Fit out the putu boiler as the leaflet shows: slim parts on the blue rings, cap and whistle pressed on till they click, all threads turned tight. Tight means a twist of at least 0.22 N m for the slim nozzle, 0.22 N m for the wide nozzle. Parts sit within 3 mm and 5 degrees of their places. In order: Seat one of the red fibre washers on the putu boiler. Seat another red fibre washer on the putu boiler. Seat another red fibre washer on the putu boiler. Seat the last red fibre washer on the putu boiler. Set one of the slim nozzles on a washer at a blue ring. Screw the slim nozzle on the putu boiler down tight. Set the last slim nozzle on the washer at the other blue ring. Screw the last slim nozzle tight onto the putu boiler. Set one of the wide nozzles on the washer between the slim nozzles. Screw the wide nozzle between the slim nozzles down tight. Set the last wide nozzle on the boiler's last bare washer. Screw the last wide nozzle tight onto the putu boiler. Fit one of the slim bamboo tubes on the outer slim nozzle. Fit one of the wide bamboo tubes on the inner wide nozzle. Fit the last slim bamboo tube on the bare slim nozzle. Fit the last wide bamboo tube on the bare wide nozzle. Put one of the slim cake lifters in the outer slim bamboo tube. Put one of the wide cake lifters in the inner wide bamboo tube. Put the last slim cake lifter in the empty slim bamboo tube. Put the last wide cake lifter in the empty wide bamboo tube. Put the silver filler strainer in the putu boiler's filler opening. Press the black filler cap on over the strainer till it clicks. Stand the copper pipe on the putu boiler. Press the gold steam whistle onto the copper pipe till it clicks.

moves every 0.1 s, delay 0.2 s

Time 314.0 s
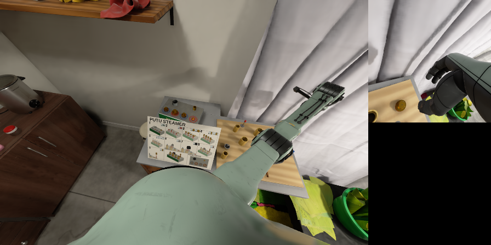C554 R668637369500600500588500548059t520517649i531594650m508595650r487548580e582602301

R504523502e490539501
R504522503e490538501
R504524503e490537501
R505520503e490535501
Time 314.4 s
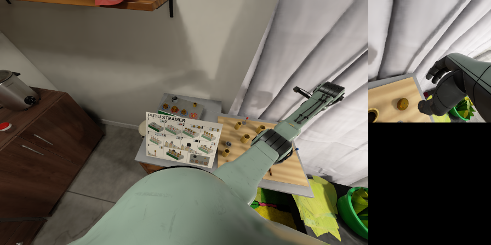C554 R668637369500600500588500548059t520517649i531594650m508595650r487548580e582602301

R504521503e490536501
R504521503e490536501
R504521502e491536501
R505521502e491536501
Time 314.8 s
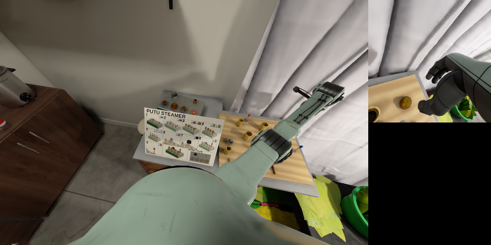C554 R668638369500600500588500548059t520517649i531594650m508595650r487548580e582601301

R504523503e491536501
R504523503e491535501
R504522503e491535501
R504521502e491535501
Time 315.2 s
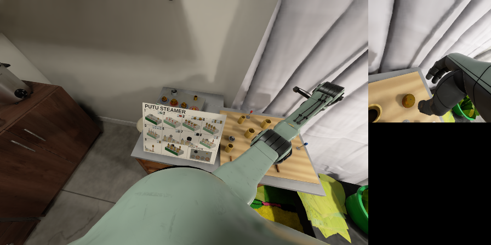C554 R668638369500600500588500548059t520517649i531594650m508595650r487548580e582603301

R504520502e491534501
R504519502e491533501
R504520503e491533501
R504521503e491534501
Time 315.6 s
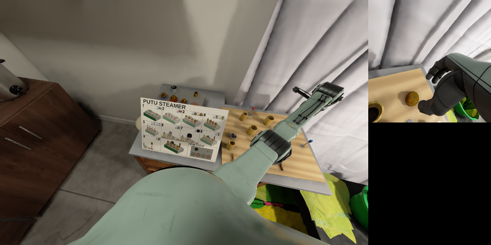C554 R667638369500600500588500548059t520517649i531594650m508595650r487548580e581603300

R504522503e491535501
R504522502e492535501
R504520502e492534501
R504517502e492532502
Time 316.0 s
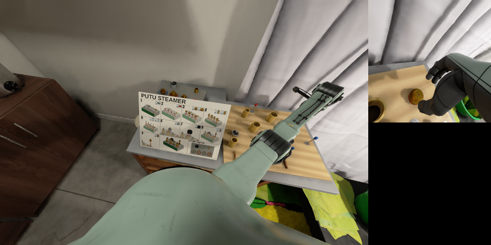C554 R667637369500600500588500548059t520517649i531594650m508595650r487548580e581603300

R503514502e492529502
R503511502e492523502
R503508502e492518502
hold
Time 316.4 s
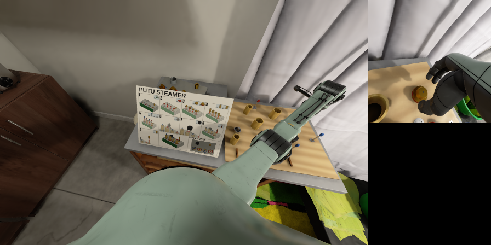C554 R667636369500600500588500548059t520517649i531594650m508595650r487548580e581603301

R504503502
hold
hold
R504510503
R505517504
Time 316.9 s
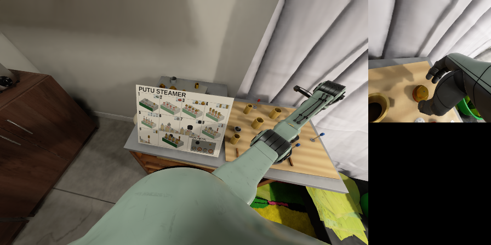C554 R667636369500600500588500548059t520517649i531594650m508595650r487548580e581603301

R505520504
R505518503
R504515502
R504511502
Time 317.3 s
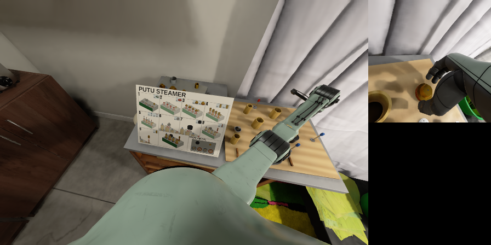C554 R667642369500600500588500548059t520517649i531594650m508595650r487548580e581604300

R504507503
R504504503
hold
hold
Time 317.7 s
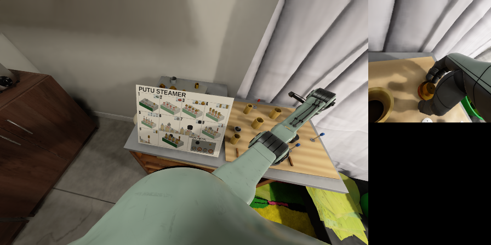C554 R668645369500600500588500548059t520517649i531594650m508595650r487548580e580605300

Rt500504500i500496500m500497500
Rt500505500i500495500m500495500
Ri500495500m500495500
Rt500504500i500495500m500495500
Rt500504500i500495500m500495500
Ri500495500m500495500
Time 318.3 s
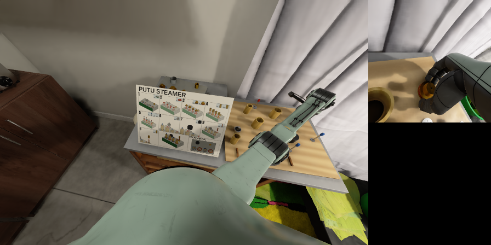C554 R668645369500600500588500548049t520521649i531590650m508590650r487548580e580605300

Rt499499500i500495500m501500500
Rt500503499i500498499m500498499
Rt500512498i499496499m500496498r500501497
Rt502520496i499493498m499492497r500500496
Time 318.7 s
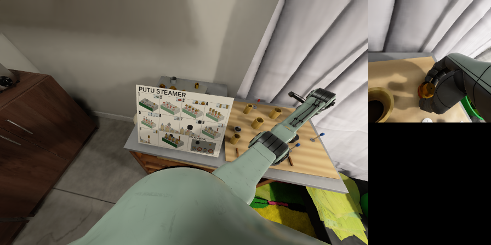C554 R668645369500600500588500548045t519522649i531585650m508587650r487548580e580605300

Rt502520496i499492498m500492498
Ri499490498m500491498r500500497
Rr500500497
Rr500500497
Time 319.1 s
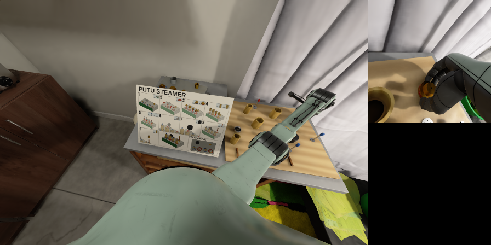C554 R668645369500600500588500548042t520525648i531585650m508587649r487548576e580605300

Rr500500497
Rr500501497
R504499502
R504495502r500501497e492507501
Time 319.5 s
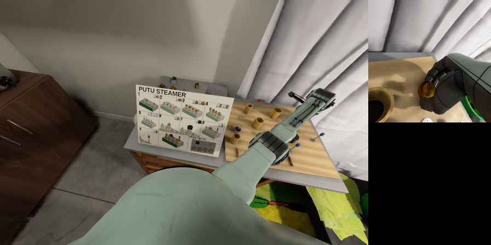C554 R668645369500600500588500548042t520525648i531585650m508586649r487549572e580605300

R504491503e492502501
R504488503e491500501
R504486502r500501498e491499501
R504483502e491495501
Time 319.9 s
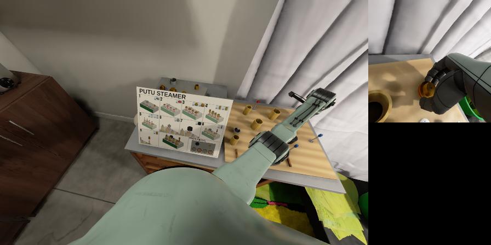C554 R668645369500600500588500548042t520525648i531585650m508586649r487550569e580605300

R504480502e491493501
R504477503e492492501
R504476503e492492502
R504478503e492493501
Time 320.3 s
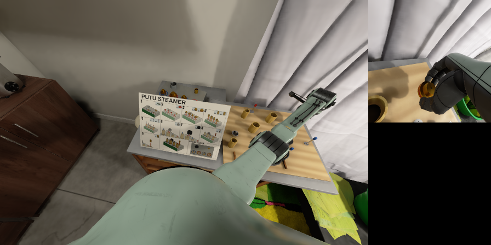C554 R668645369500600500588500548042t520525648i531585650m508586649r487551567e581606300

R505480503e491494501
R505481503e491495501
R504483503e491496501
R504483503e490496501
